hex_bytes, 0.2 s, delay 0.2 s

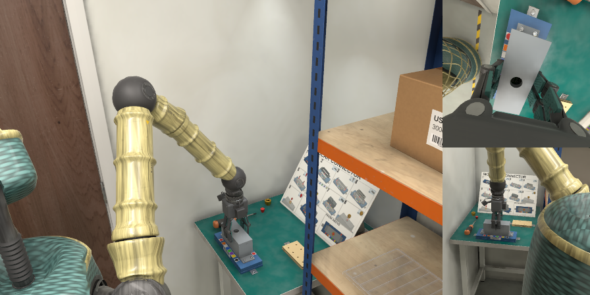R 5 918 1200, 0 100 1, 90 0 43, 55. Camera 1009, -2 43 90, 100 6 0

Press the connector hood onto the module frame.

80080084E80080080097A
